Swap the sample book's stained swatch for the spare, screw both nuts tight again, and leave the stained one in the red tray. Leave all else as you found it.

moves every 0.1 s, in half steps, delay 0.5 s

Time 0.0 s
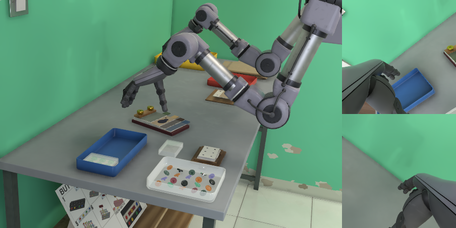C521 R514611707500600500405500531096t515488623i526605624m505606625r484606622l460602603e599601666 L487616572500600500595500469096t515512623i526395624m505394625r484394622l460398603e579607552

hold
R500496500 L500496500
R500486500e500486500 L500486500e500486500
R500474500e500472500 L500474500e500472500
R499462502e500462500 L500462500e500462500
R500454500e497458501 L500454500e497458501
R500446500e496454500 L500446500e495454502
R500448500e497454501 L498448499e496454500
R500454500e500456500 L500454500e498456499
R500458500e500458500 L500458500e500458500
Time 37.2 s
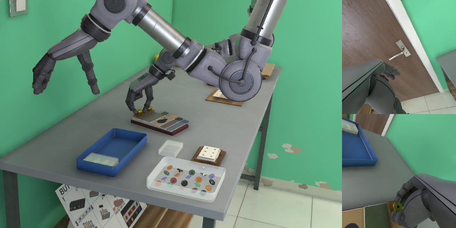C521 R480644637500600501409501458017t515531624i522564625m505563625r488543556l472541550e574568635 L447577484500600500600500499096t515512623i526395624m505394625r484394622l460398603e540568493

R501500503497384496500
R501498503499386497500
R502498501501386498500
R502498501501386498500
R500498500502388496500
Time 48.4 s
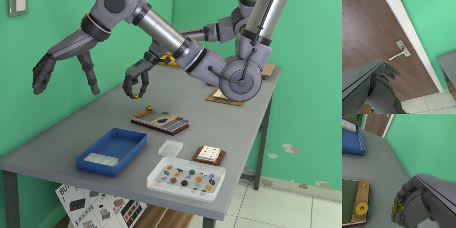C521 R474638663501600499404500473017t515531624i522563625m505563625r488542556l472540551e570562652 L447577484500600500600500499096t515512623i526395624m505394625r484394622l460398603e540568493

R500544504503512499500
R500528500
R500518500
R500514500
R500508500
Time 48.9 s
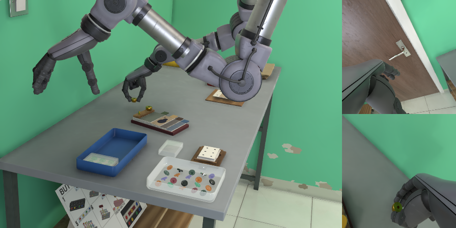C521 R473648670500600499401500514017t515531624i522563625m505563625r488542556l472540551e566565644 L447577484500600500600500499096t515512623i526395624m505394625r484394622l460398603e540569493

hold
hold
hold
hold
hold
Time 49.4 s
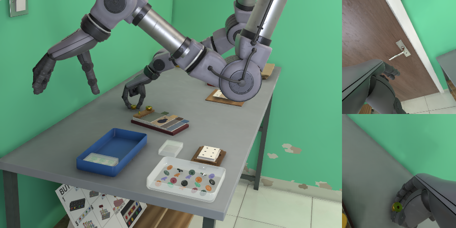C521 R473653670500600499401500516017t515531624i522563625m505563625r488542556l472540551e563566641 L447577484500600500600500499096t515512623i526395624m505394625r484394622l460398603e540568493

R499500502
hold
Rt503513497m500494498r500501500
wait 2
Rt501507498i500496499m500497499
Rt499500500i500499500m500501500r500499500
Ri500501500
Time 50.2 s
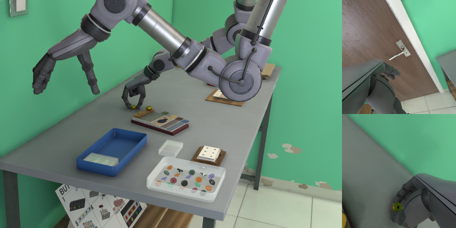C521 R472653671500600500401500516017t515531624i522563625m505563625r488542556l472540551e563566641 L447577484500600500600500499096t515512623i526395624m505394625r484394622l460398603e540568493

Rt499499500m500501500
Ri500501500m500501500
Rt500499500i500501500m500501500
Rt500495500i501506500m500506500
Rt500491500i501509500m500509500r500499505l500499504
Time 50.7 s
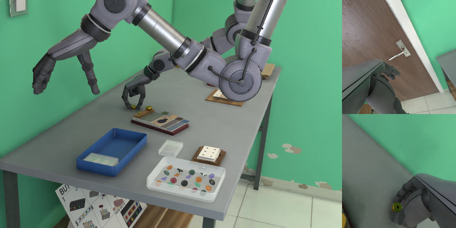C521 R472653671500600500401500516020t515529625i522564626m505564626r488542556l472540551e563566642 L447577484500600500600500499096t515512623i526395624m505394625r484394622l460398603e540568493

Rt500493500
Ri500504500r500499505l500499505
Rr500499505l500499504
Rr500499505l500499504
R500490500
